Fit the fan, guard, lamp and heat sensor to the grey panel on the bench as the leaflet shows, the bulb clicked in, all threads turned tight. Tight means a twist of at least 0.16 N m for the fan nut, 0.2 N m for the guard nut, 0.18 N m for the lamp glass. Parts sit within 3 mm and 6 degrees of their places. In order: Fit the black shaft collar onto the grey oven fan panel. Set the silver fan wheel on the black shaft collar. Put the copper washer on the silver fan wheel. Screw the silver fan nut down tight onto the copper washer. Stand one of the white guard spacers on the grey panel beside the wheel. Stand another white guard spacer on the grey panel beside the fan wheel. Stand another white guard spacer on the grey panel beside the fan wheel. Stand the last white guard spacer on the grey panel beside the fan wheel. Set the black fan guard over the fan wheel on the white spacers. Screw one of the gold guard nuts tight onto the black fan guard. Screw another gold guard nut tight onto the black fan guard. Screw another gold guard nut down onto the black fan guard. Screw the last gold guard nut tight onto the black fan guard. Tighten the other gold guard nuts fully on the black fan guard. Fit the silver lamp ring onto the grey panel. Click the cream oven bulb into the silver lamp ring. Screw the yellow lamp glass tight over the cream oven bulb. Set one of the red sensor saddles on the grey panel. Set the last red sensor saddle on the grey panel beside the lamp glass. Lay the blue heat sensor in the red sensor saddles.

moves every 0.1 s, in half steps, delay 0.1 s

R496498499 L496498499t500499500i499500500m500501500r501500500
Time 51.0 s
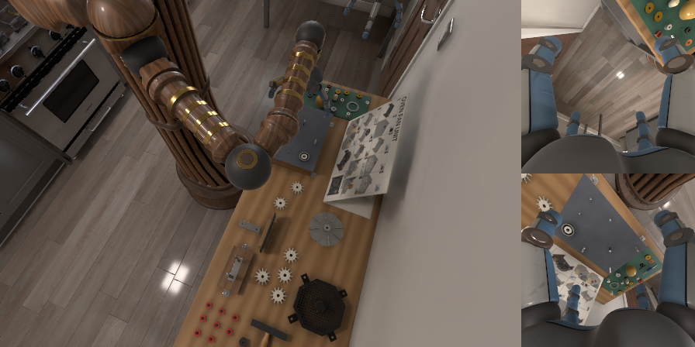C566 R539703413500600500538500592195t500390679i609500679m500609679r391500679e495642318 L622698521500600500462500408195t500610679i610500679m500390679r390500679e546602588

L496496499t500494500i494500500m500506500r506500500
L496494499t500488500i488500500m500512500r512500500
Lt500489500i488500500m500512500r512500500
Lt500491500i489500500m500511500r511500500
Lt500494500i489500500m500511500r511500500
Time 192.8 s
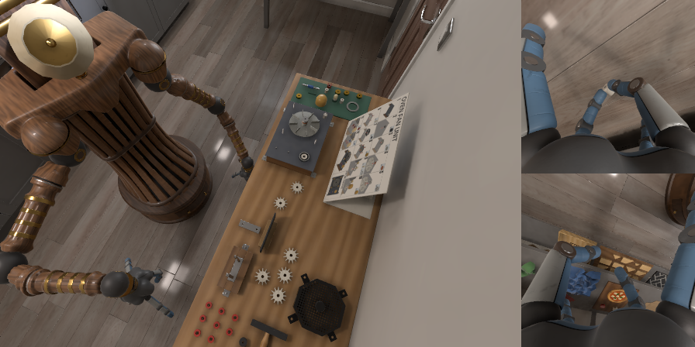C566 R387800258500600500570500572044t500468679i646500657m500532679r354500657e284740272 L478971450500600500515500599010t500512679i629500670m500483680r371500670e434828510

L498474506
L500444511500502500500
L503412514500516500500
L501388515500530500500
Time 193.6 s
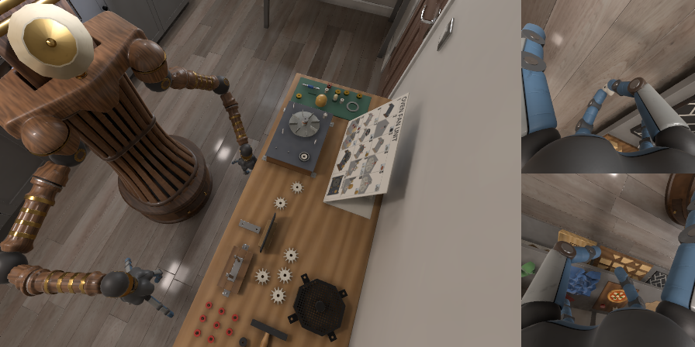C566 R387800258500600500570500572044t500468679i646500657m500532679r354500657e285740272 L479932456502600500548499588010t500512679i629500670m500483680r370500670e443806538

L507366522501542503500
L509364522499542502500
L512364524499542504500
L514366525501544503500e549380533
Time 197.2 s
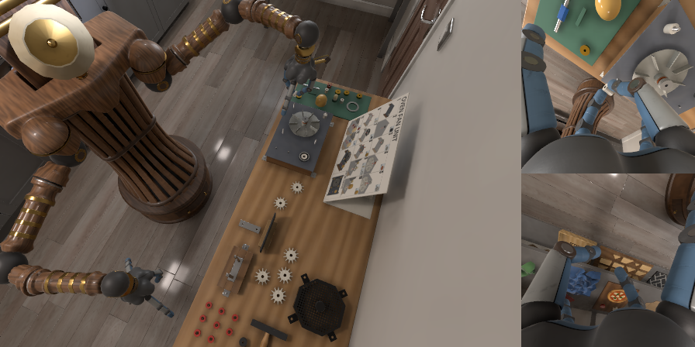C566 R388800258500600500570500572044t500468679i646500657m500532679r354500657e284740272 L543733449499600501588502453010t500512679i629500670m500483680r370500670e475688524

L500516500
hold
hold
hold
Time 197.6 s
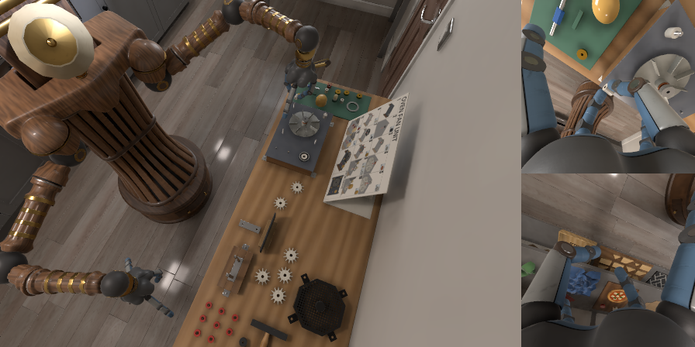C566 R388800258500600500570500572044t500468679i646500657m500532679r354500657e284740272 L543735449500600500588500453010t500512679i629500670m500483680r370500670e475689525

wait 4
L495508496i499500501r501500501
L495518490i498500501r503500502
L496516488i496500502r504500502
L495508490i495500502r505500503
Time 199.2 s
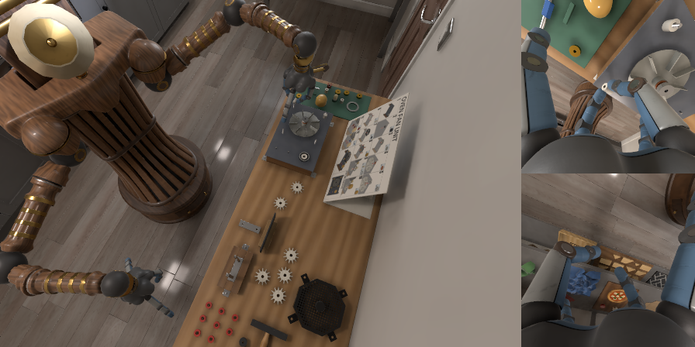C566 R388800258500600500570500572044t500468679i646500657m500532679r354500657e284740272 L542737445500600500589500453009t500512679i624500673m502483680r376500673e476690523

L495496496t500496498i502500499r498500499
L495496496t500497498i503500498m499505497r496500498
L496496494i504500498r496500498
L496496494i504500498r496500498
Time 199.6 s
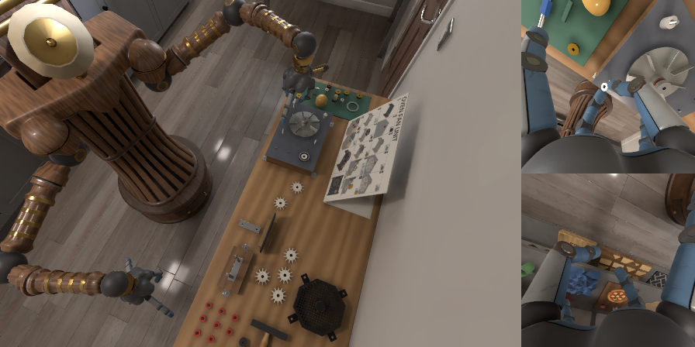C566 R388800258500600500570500572044t500468679i646500657m500532679r354500657e284740272 L541736444500600500588500453009t500512678i626500672m501484680r373500672e476689523

L495498496t500497499i503500498r497500498
L495498496
L495498496
L493500495
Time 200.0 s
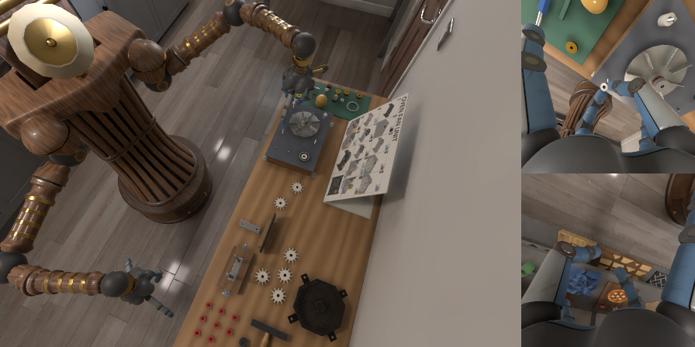C566 R388800258500600500570500572044t500468679i646500657m500532679r354500657e284740272 L540736443500600500589500453008t500512679i630500669m500484679r370500669e477689522

L493500495
L495500496
hold
hold
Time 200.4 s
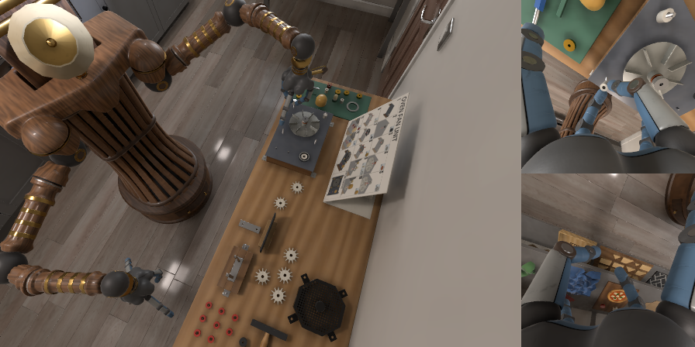C566 R388800258500600500570500572044t500468679i646500657m500532679r354500657e284740272 L540736442500600500588500453008t500511678i630500669m500484679r370500669e477689522

hold
Lt500499499m500502499
Lt500500499m500501500
Lt500501500m500499500
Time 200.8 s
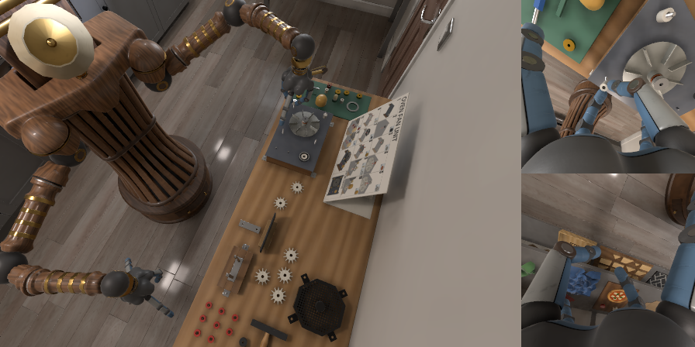C566 R388800258500600500570500572044t500468679i646500657m500532679r354500657e284740272 L539736442500600500588500453008t500511678i630500669m500484679r370500669e477689522

Lt500502500m500498500
Lt500502500m500497499
Lt500503500m500497500
Lt500508500i506500496m500495500r494500496
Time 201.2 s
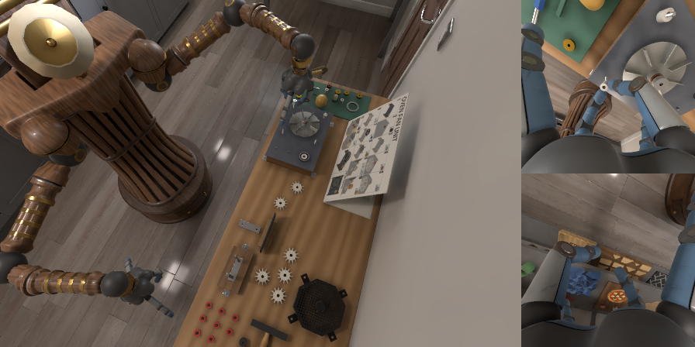C566 R388800258500600500570500572044t500468679i646500657m500532679r354500657e284740272 L539736442500600500588500453011t500514678i630500669m500483679r370500669e477689522

Li511500493r489500492
Li512500492m500498500r488500491
Li509500493r491500493
L499498502i505500496r494500495
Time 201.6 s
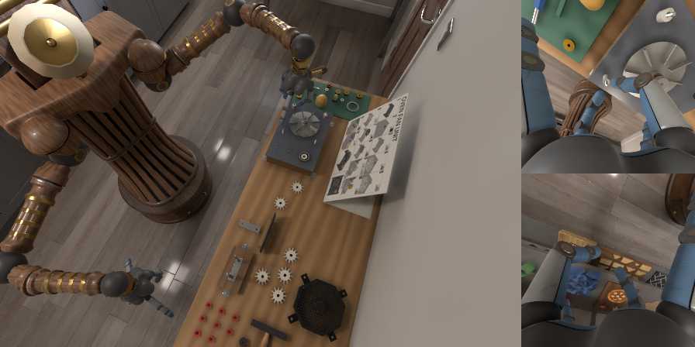C566 R388800258500600500570500572044t500468679i646500657m500532679r354500657e284740272 L539736442500600500588500453023t500521678i641500662m500478679r359500662e477689522

L500498504498500499500
L500498506i502500498r498500498
hold
Li502500498r499500499
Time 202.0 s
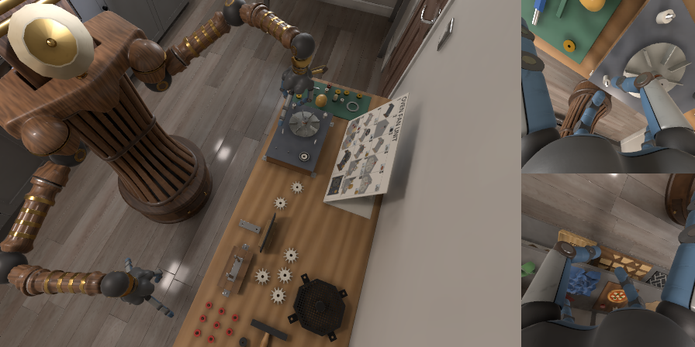C566 R388800258500600500570500572044t500468679i646500657m500532679r354500657e284740272 L540736442500600500589500453023t500521678i644500659m500478679r355500658e476689523

Li503500497
hold
R497496501 Li504500496
R497492501 L497494501
R499486502e504490500 L497486501e502488494
R500480500e507482498 L497478501e502478494
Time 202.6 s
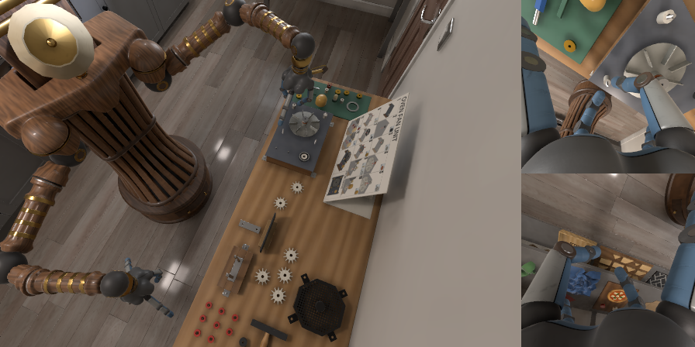C566 R387799258500600500570500572044t500468679i646500657m500532679r354500657e284740272 L540736442500600500589500453023t500521678i643500660m500478679r354500658e476689523

R500472500e504474500 L499472502e504474495
R497468501e504470500 L499468502e504472495
R497462501e504464500 L497460501e504466495
R497456501e504460500 L497456501e504460495
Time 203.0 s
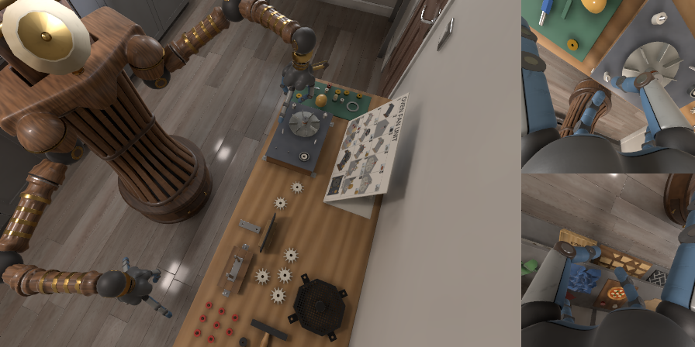C566 R387792258500600500570500572044t500468679i646500657m500532679r354500657e284732272 L540729442500600499588500453023t500521678i643500660m500478679r354500658e476681523

R499450502e505456498 L497450501e503456493
R499448502e507456498 L497448501e503458493
R499452502e507458498 L497452501e503458493
R498458499e504460500 L499458502e505460493
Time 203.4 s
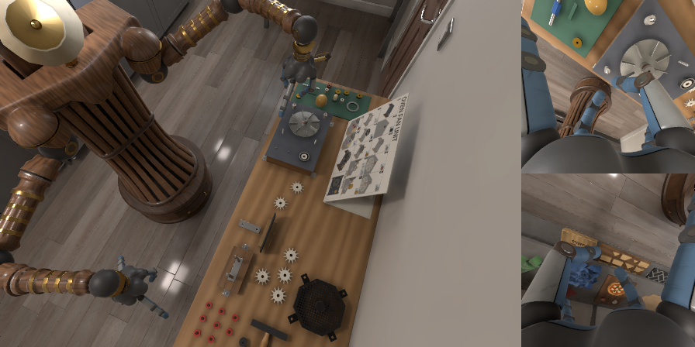C566 R388782258500600500570500572044t500468679i646500657m500532679r354500657e284722272 L540718442500600499589500453023t500521678i643500660m500478679r354500658e476671522

R498458499e504460500 L499458502e505462493
R499460502e504462500 L497460501e505464493
R499462502e504464500 L497462501e504464495
R497458501e504462500 L497458501e505462493
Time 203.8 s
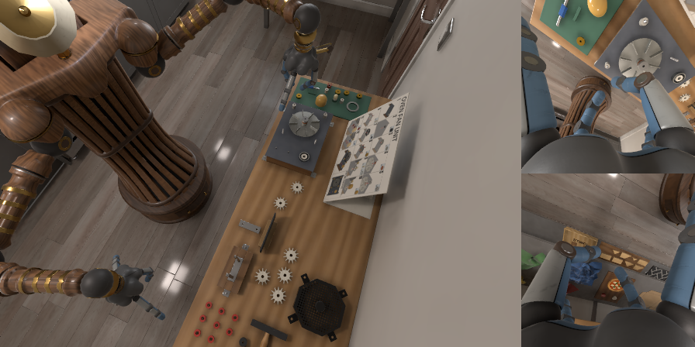C566 R388773258500600500570500572044t500468679i646500657m500532679r354500657e284713272 L540710442500600500588500453023t500521678i643500660m500478679r354500658e476662522

R497458501e504460500 L497456501e505462493
R497460501e504462500 L497460501e505462493
R499458502e507462498 L499460502e505462493
R499458502e507462498 L499458502e505462493
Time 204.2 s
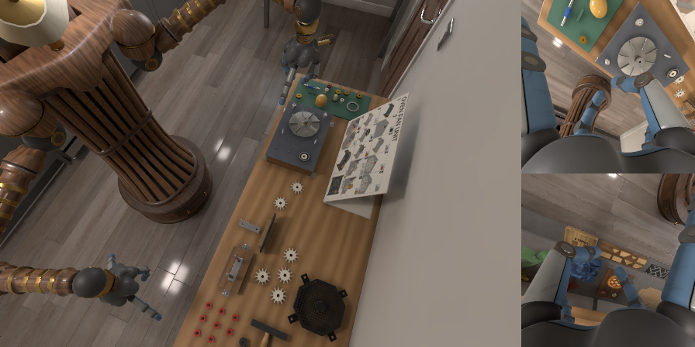C566 R387765258500600500570500572044t500468679i646500657m500532679r354500657e284707272 L540702442500600500589500453023t500521678i643500660m500478679r354500658e476656522

R499460502e505462498 L497458501e505462493
R498462499e504462500 L497460501e505462493
R498456499e504460500 L497456501e505460493
R497456501e504458500 L497456501e505460493
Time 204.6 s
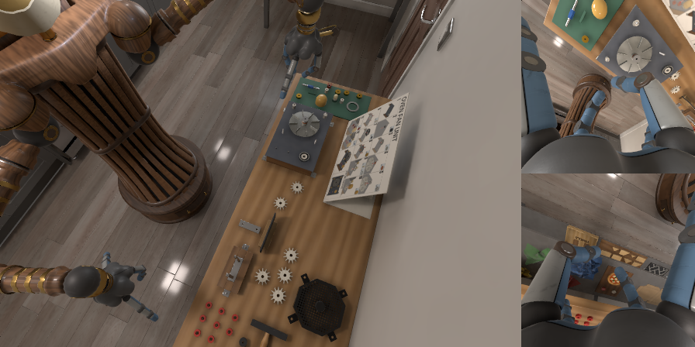C566 R388755257500600500570500572044t500468679i646500657m500532679r354500657e284695272 L540692442500600500588500453023t500521678i643500660m500478679r354500658e476644522

R499458502e504460500 L497460501e505462493
R499460502e507462498 L497462501e505464493
R497460501e505464498 L499460502e505464493
R497460501e504464500 L497458501e505462493
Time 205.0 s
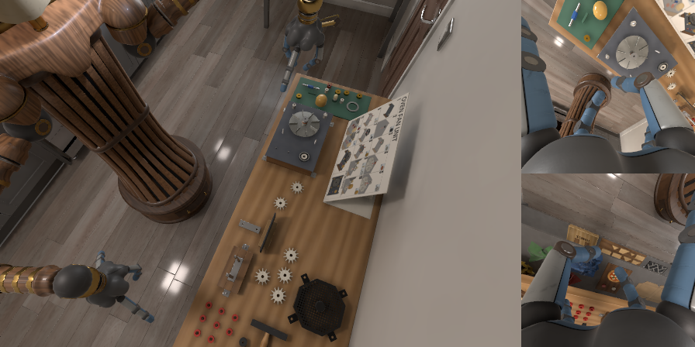C566 R388746258500600500570500572044t500468679i646500657m500532679r354500657e284687272 L540683442500600500589500453023t500521678i643500660m500478679r354500658e476636522

R497456501e505460498 L497456501e505460493
R499458502e507458498 L497456501e505460493
R499456502e507458498 L497456501e505460493
R497454501e507458498 L497456501e505460493
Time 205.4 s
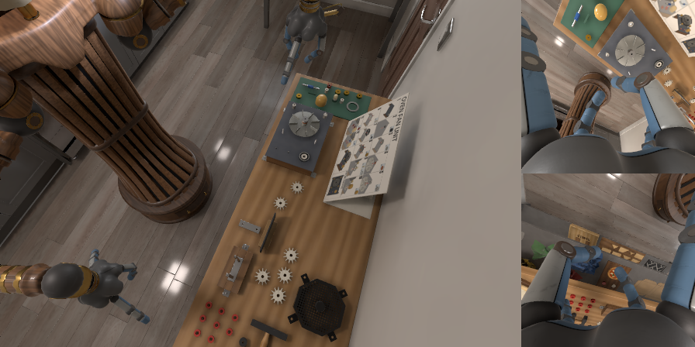C566 R388737258500600500570500572044t500468679i646500657m500532679r354500657e284677272 L540674442500600500589500453023t500521678i643500660m500478679r354500658e476627522

R497458501e504460500 L497458501e505460493
R497460501e505460498 L497458501e505460493
R497458501e507460498 L497456501e505460493
R497454501e507458498 L499454502e505460493
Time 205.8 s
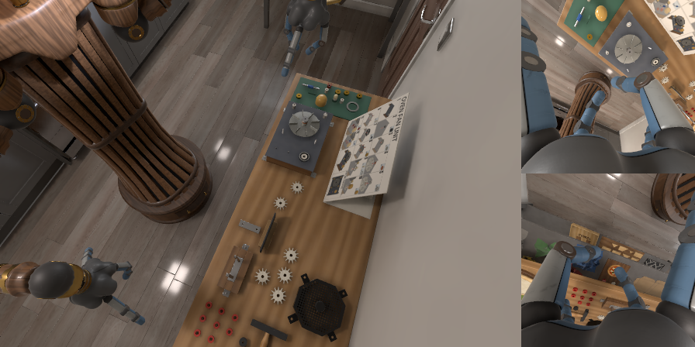C566 R388728258500600500570500572044t500468679i646500657m500532679r354500657e284668272 L540665442500600500588500453023t500521678i643500660m500478679r354500658e476617522

R499454502e507458498 L499456504e505460493
R499456502e507458498 L497456503e505460493
R499456502e507458498 L497456501e505460493
R497454501e507458498 L497454501e505458493
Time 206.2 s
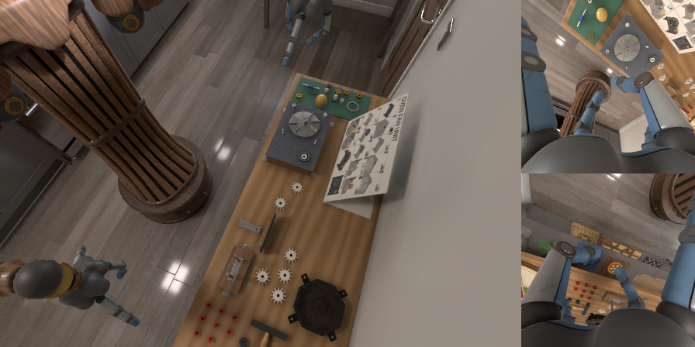C566 R388719258500600500570500572044t500468679i646500657m500532679r354500657e284659272 L540655442500600500588500453023t500521678i643500660m500478679r354500658e476608522

R497456501e507458498 L497456501e505458493
R497456501e507458498 L497456501e505458493
R497456501e507458498 L497456501e505458493
R497458501e507458498 L497458501e505460493
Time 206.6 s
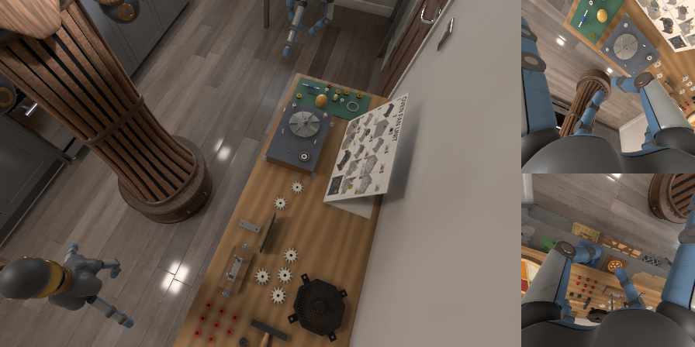C566 R388709258500600500570500572044t500468679i646500657m500532679r354500657e284649272 L540646442500600500588500453023t500521678i643500660m500478679r354500658e476598523

R497464501e507462498 L497464501e505464493
R499470502e507468498 L497470503e506470496
R499476502e507476498 L497476503e506478496
R497482501e507484498 L499482502e505486493
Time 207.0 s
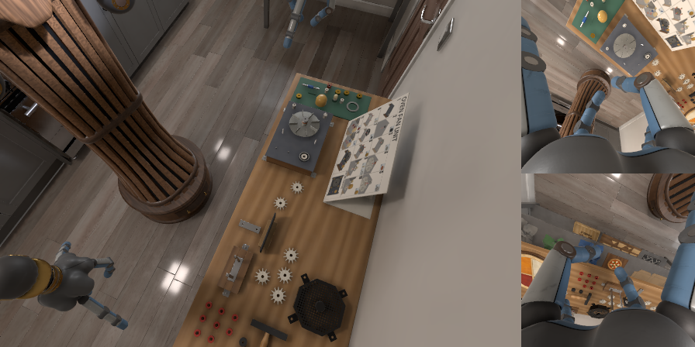C566 R388702258500600500570500572044t500468679i646500657m500532679r354500657e284643272 L540639442500600500588500453023t500521678i643500660m500478679r354500658e476592523

R497490501e507492498 L499488502
R498494499
hold
hold
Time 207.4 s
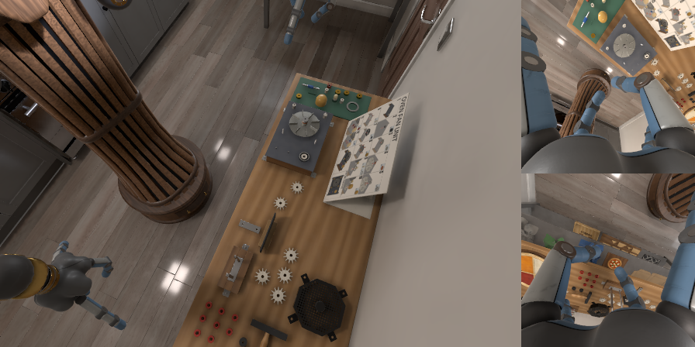C566 R388700258500600500570500572044t500468679i646500657m500532679r354500657e284641272 L540637442500600500589500453023t500521678i643500660m500478679r354500658e476590523

hold
B501500501
B504500504
R499498502 B511501509
L500500500 B518501515
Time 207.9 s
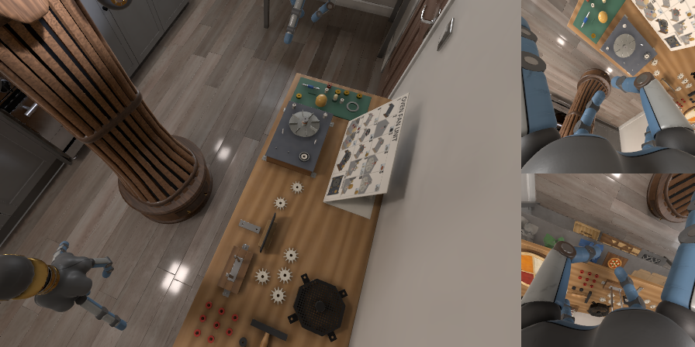C566 R389700257500600500569500572044t500468679i646500657m500532679r354500657e285641271 L540637443500600500589500454023t500521678i643500660m500478679r354500658e476590523

B524501521
B529502526
B534503530
B538503533
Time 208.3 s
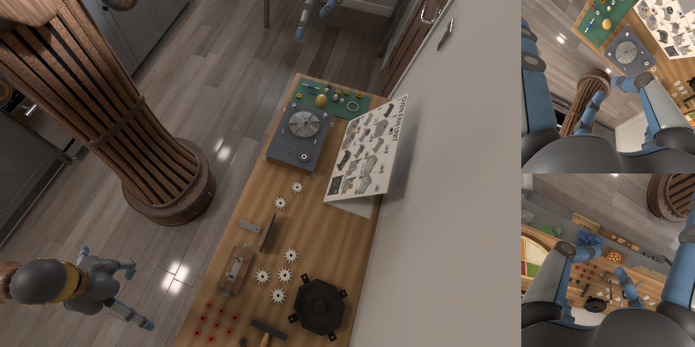C566 R408701255500600500565500576044t500468679i646500657m500532679r354500657e304641263 L548637450500600500591500459023t500521678i643500660m500478679r354500658e480590526

B542503537
B544503539
B546503541
B547504541
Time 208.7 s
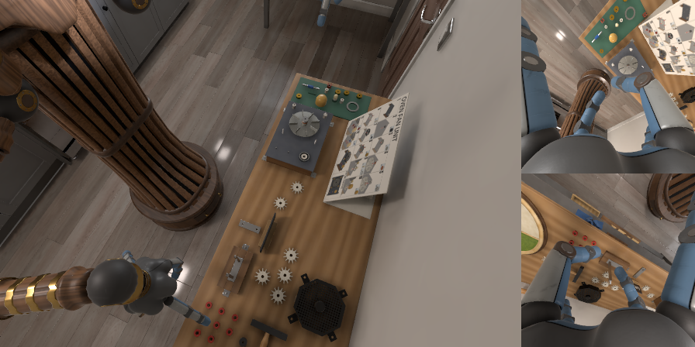C566 R443700255500600500556500583044t500468679i646500657m500532679r354500657e339641252 L561637464500600500595500470023t500521678i643500660m500478679r354500658e484590532

B547504541
B545504540
B543503539
B541503536
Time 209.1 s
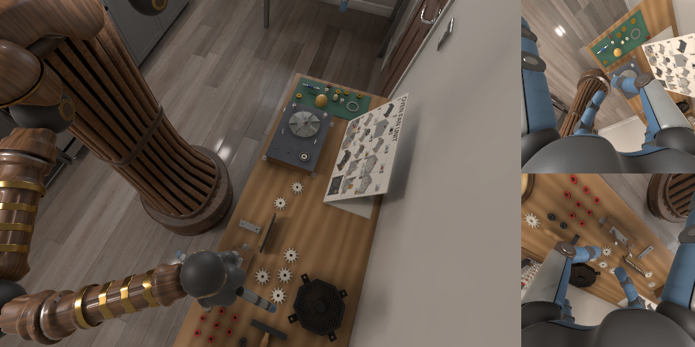C566 R488700261500600500544500590044t500468679i646500657m500532679r354500657e389641242 L575637484500600500599500483023t500521678i643500660m500478679r354500658e489590542

B537502533
B533502529
B528502525
B522502520
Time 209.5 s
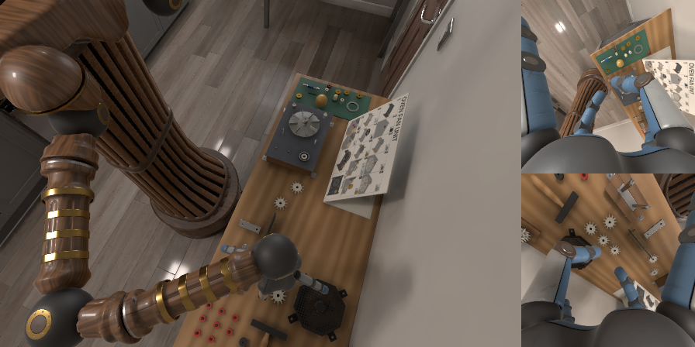C566 R518700268500600500535500594044t500468679i646500657m500532679r354500657e419641240 L583637498500600499600500493023t500521678i643500660m500478679r354500658e492590547

B516501514
B510500509
hold
hold
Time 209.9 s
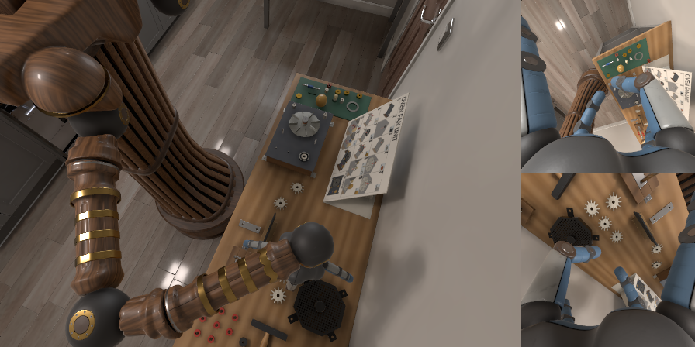C566 R529700272500600500531500595044t500468679i646500657m500532679r354500657e429640240 L586637505500600499600500497023t500521678i643500660m500478679r354500658e492590549

hold
hold
hold
L501500496
